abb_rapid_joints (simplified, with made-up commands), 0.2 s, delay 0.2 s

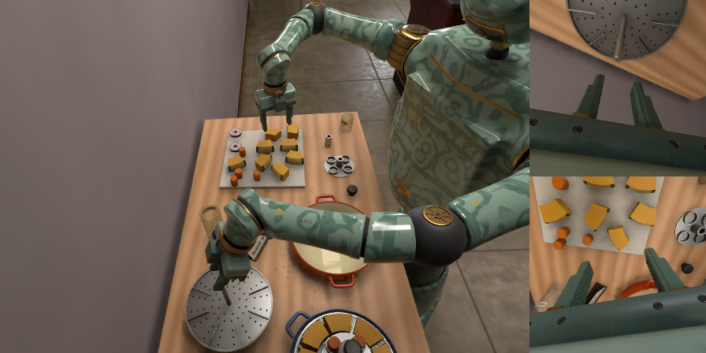R joints 100 63 -93 114 -123 111 104, 421 -302 227, 0 -1 -100, -100 -3 0, 69. L joints 97 11 -100 48 103 -75 61, 700 124 218, 44 -1 -90, 3 100 0, 36. Torso joints 398. Base. Camera 648 454 867, -15 -65 -75, -95 30 -7
T_ROB_R: MoveAbsJ [99.8,62.7,-93.2,113.8,-123.2,110.5,103.6], v10, fine, tool0;
T_ROB_R: g_MoveTo 69.5;
T_ROB_L: MoveAbsJ [97.1,11.2,-100.0,48.3,102.9,-75.1,60.6], v10, fine, tool0;
T_ROB_L: g_MoveTo 35.8;
Set_torso [397.7];
Set_base [0.0,0.0,0.0];

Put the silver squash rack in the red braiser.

T_ROB_R: MoveAbsJ [99.7,62.8,-93.2,113.6,-123.0,110.3,103.3], v10, fine, tool0;
T_ROB_L: MoveAbsJ [95.5,10.4,-100.2,47.1,101.6,-73.5,60.1], v80, fine, tool0;
T_ROB_L: g_MoveTo 28.8;
Set_base [0.1,-0.1,0.0];
